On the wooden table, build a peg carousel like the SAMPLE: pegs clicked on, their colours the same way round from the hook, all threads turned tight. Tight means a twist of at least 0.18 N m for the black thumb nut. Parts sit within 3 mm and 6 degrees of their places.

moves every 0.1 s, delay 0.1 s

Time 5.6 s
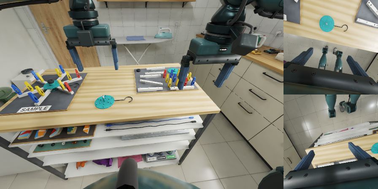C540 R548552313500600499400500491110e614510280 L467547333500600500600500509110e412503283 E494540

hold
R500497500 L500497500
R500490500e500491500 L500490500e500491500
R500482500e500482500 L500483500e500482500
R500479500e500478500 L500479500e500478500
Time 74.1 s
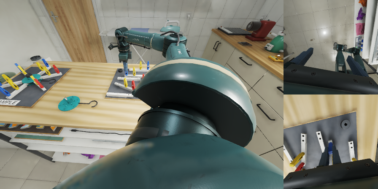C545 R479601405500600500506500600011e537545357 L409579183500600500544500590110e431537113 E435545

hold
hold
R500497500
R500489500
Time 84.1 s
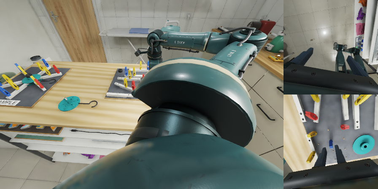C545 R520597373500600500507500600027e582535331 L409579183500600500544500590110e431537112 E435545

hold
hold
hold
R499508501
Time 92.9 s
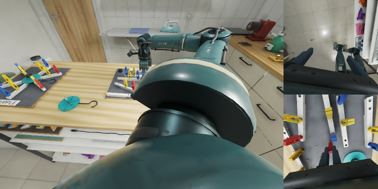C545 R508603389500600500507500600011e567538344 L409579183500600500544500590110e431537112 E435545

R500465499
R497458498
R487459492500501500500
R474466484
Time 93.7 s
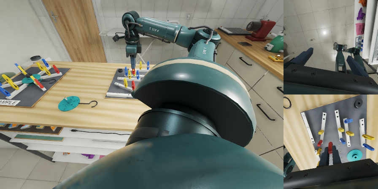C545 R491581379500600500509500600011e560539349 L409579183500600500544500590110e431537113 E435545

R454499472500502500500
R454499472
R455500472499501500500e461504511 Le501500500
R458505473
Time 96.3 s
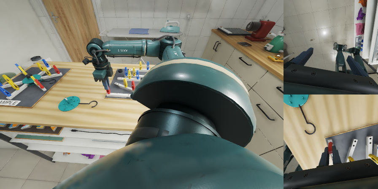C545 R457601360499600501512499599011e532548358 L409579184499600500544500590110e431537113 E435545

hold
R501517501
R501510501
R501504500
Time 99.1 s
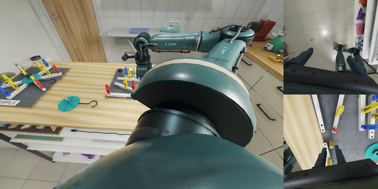C545 R506596359500600500507500600027e577534337 L409579183500600500544500590110e431536113 E435545

hold
hold
hold
R500508501
R500516502
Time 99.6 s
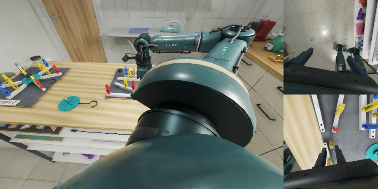C545 R506597359500600500507500600027e577534336 L409579183500600500544500590110e431536113 E435545

R501520501
R500517500
R500510500
R500504500
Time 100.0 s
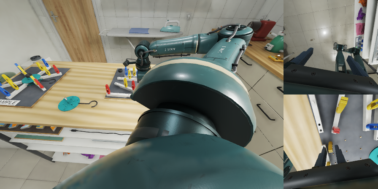C545 R506604360500600500507500600027e576534337 L409579183500600500544500590110e431536113 E435545

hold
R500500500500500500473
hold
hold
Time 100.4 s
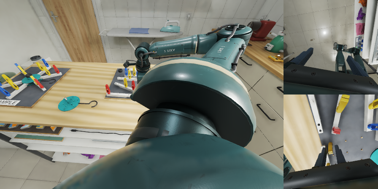C545 R506605360500600500507500600025e576534337 L409579183500600500544500590110e431536113 E435545

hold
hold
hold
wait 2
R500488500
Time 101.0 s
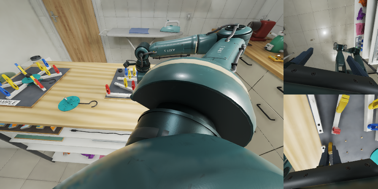C545 R506605360500600500507500600011e576534337 L409579183500600500544500590110e431536113 E435545

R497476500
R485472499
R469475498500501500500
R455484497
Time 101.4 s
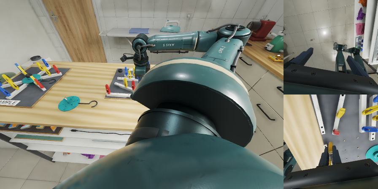C545 R502596360500600500507500600012e575534338 L409579183500600500544500590110e431537113 E435545

R448493496500502500500
R446497496500502500500
R450498497500502500500
R465505498
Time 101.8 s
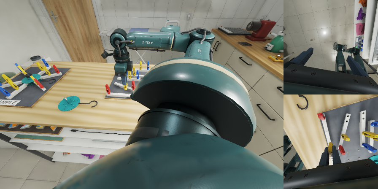C545 R478592358501600500510500599011e552541353 L409579183500600500544500590110e431536113 E435545

R481511499
R493510499
hold
hold
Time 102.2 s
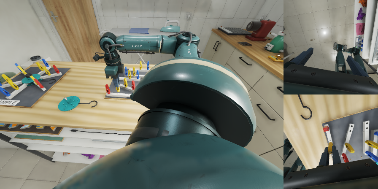C545 R472595358500600500511500599011e547543354 L409579183500600500544500590110e431536113 E435545

hold
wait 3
R498504500
R496508500
R496509500
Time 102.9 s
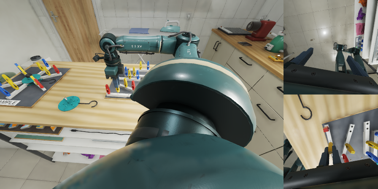C545 R472597358500600500511500599011e547543354 L409579183500600500544500590110e431536113 E435545

R498508500
R500509499
R500511499
R500512500
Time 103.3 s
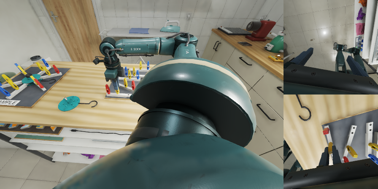C545 R471600358500600500511500599011e546544355 L409579183500600500544500590110e431537113 E435545

R500515500
R500517500
R500517500
hold
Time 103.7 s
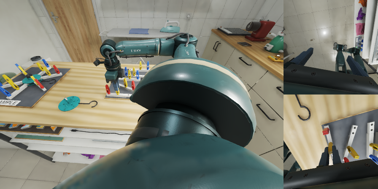C545 R471601358500600501511499599011e546545356 L409579184499600500544500590110e431537113 E435545

R500516501
R500510501
R501503501
R501502500
hold
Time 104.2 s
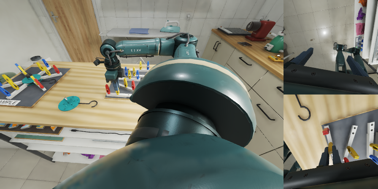C545 R471601358500600500511500599011e546544355 L410579183500600500544500590110e431537113 E435545

R500502500
hold
R500502500500500499513
hold
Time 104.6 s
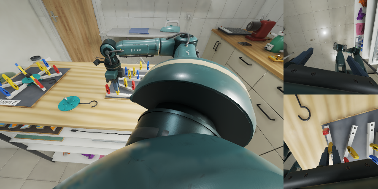C545 R471601358500600500511500599011e546544355 L409579183500600500544500590110e431537113 E435545

hold
hold
R500498500
R500490500
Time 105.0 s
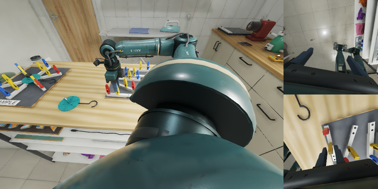C545 R471602358501600500511500599024e546545355 L409579183500600500544500590110e431536113 E435545

R499480500500500500510
R495469499
R487465498e486496504 Le501500500
R472479495
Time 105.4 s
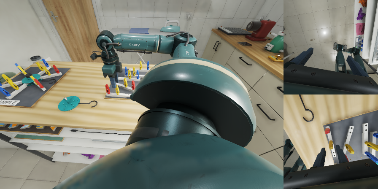C545 R470592357500600500511500599034e545544355 L409579183500600500544500590110e431537113 E435545

R457495492
R449506491
R448508491
R449508491
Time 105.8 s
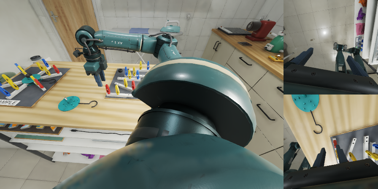C545 R452590354501600500511500599034e528546358 L410579183500600500544500590110e431537112 E435545

R449508491500500501500
R448508491
R449508491
R450508491
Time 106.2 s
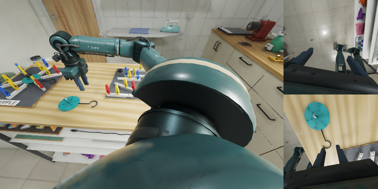C545 R430593351501600499511500599034e506549356 L409579183500600500544500590110e431536113 E435545

R450508492
R451508492
R454508492
R469512495
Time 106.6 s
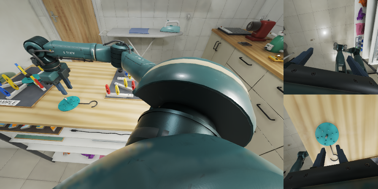C545 R409596347501600499511501599034e485549347 L409579183500600500544500590110e431536113 E435545

R484514499
R495511501
R498505500
hold
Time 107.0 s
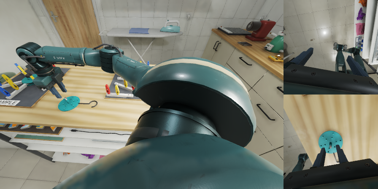C545 R402601346500600500511500599034e476551342 L409579183500600500544500590110e431536113 E435545

hold
hold
R503508500
R506515498
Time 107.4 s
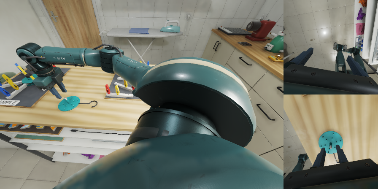C545 R402601346500600500511500599034e476551342 L409579183500600500544500590110e431537113 E435545

R505520498
R501520499
R500519500
R500515500
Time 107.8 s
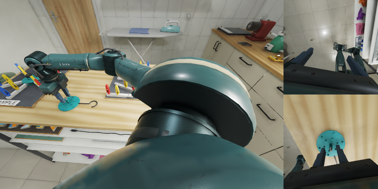C545 R404610346500600500511500599034e478554342 L409579183500600500544500590110e431537113 E435545

R500508500
R500503500
hold
R500500500500500500466
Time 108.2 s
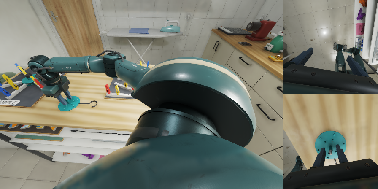C545 R404613346500600500511500599034e478556342 L409579183500600500544500590110e431537113 E435545

hold
hold
hold
hold
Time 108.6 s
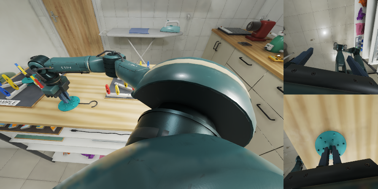C545 R404613346500600500511500599012e478556342 L409579183500600500544500590110e431537113 E435545

hold
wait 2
R500492501500504500500
R501486503500510500500
R503488506500521500500
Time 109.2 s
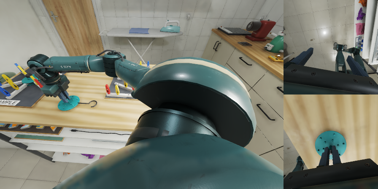C545 R404611346500600500515500599011e478556342 L409579183500600500544500590110e431537112 E435545

R505495509500531500500
R506498511500537500500
R506499511500539500500
R506499510500539500500
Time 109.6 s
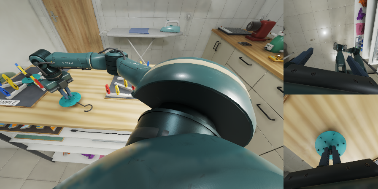C545 R406608350500600500563500577011e480555344 L409579183500600500544500590110e431537112 E435545

R506499511500540500500
R506499511499539500500
R506499511499539501500
R506499511500539500500
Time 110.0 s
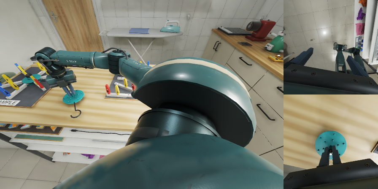C545 R408608354500600500593500536011e482555345 L409579183500600500544500590110e431537113 E435545

R506499511500539500500
R505498511500539500500
R505499510500535500500e505497503
R504506507500525500500
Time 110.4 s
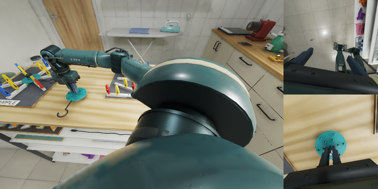C545 R411608359500600500598500480011e484555346 L409579183500600500544500590110e431536112 E435545

R502511504500514500500
R501512501500507500500
R500508500
R500505500
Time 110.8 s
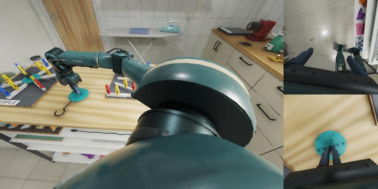C545 R412612360500600500592500461011e485556346 L409579183500600500544500590110e431536113 E435545

hold
R500501500
hold
hold
R500500500499500500523
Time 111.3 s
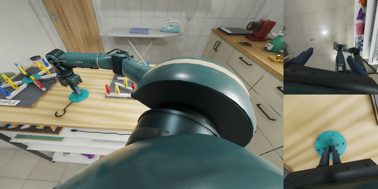C545 R412612360500600500592500461011e485557346 L409579183500600500544500590110e431536113 E435545

hold
hold
hold
hold
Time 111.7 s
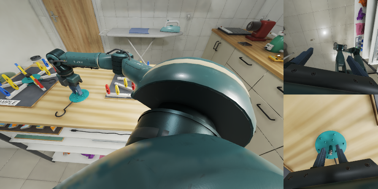C545 R412612360500600499592500461034e485557346 L409579183500600500544500590110e431536113 E435545

hold
R500498500
R500489500
R501478500
R503465500501499500500
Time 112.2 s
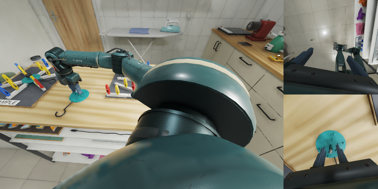C545 R412608360500600499592500461034e485555347 L409579183500600500544500590110e431536113 E435545

R508458499501496500496
R524466498500488500500
R541479497500479500500
R551490496499474500500
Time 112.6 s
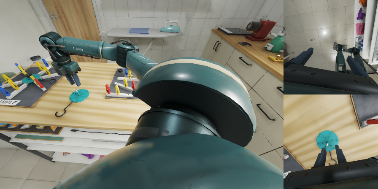C545 R419595360500600500596500473030e490550350 L410579183500600500544500590110e431536113 E435545

R555496496499472499500
R556499495500472499500
R555499495500472500500
R555499495500472499500
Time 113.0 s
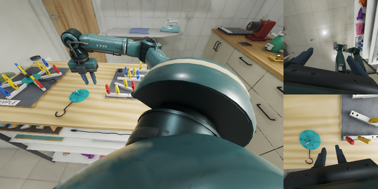C545 R444592358499600500598501518030e518549358 L409579183500600500544500590110e431536113 E435545

R556499496500472499500
R555499496499472499500
R555499496499471499500
R555499496500472499500
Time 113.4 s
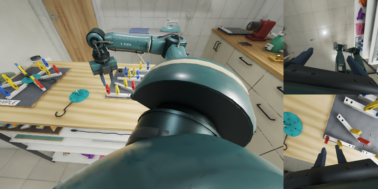C545 R465591356500600500586500552030e536546357 L409579183500600500544500590110e431536113 E435545

R555498496500472500500
R555498495500472500500
R554498495500473499500
R554498496500473499500e549483466
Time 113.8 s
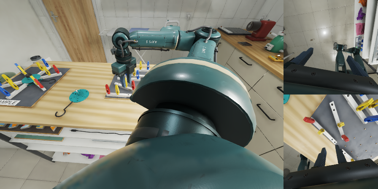C545 R491590353500600501553500585030e566536345 L409579183500600500544500590110e431536113 E435545

R554498497500472500500e547485460
R553498496500472500500e543489457
R548499496500475499500
R534506497500483499500
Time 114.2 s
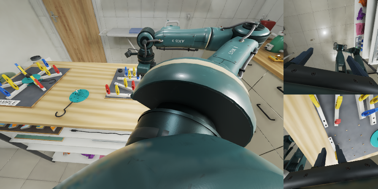C545 R511590352500600500521500598030e581532332 L409579183500600500544500590110e431537113 E435545

R518512499500490499500
R507509500
R502504501500499500500
hold
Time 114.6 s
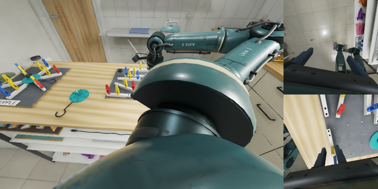C545 R518593351500600500508500600030e587530323 L409579183500600500544500590110e431537112 E435545

hold
hold
R500510500
R500520501
R500528501
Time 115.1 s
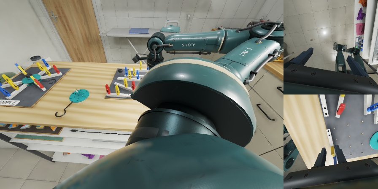C545 R518595351500600500508500600030e587530323 L409579183500600500544500590110e431537113 E435545

R500530500
R500529499
R499525500e496504507
R499520500e496505506
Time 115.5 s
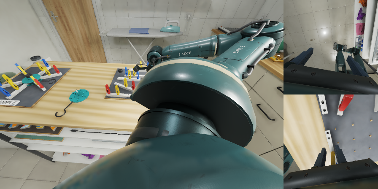C545 R519607351500600500508500600030e585529326 L409579183500600500544500590110e431537113 E435545

R499516500
R501509500
hold
R500500500
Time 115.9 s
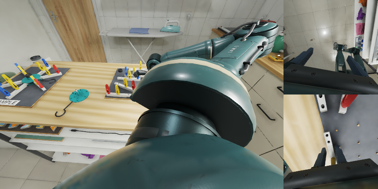C545 R518613351500600500508500600030e584530328 L410579183500600500544500590110e431536113 E435545

R500500500500500500470
hold
hold
hold
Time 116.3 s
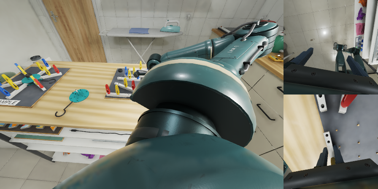C545 R518614351500600500508500600016e584530328 L409579183500600500544500590110e431536113 E435545

hold
hold
R500490500
R500477500
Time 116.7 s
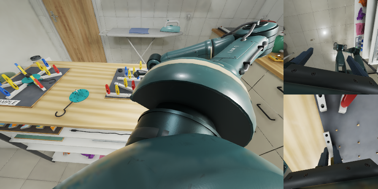C545 R518612351500600500508500600015e584530327 L409579183500600500544500590110e431536112 E435545

R499464500
R496457500e506501493
R483460500500501500500e495506508
R468468501500503500500
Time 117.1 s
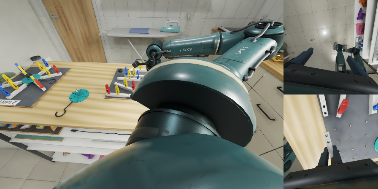C545 R517598351500600501508499600015e586530325 L409579183500600500544500590110e431537113 E435545

R456482501499504500500
R449494501499504500500
R446499501500505500500
R446500501500505500500
